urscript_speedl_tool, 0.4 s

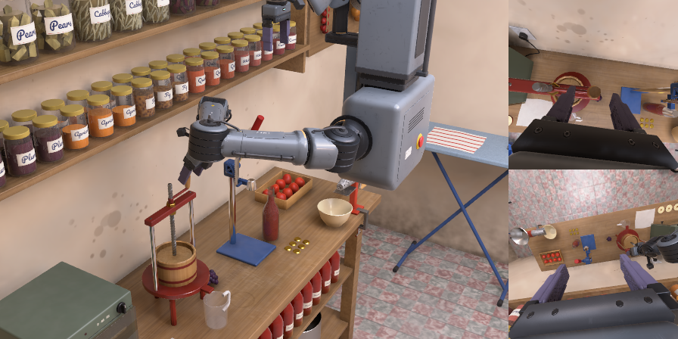R 69 502 1912, 0 100 0, -52 0 -85, 94. L -208 909 1800, -39 88 28, 57 -1 82, 64. Base. Camera 2267, 0 44 90, 100 0 0

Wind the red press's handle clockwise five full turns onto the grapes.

speedl(in_tool([0.000, 0.000, 0.000, 0.00, 0.00, 0.00]), a=5) # right
rq_move(0) # right
speedl(in_tool([-0.060, 0.007, -0.178, -0.29, 0.41, 0.42]), a=5) # left
rq_move(83) # left
set_base([0.000, 0.000, 0.000])
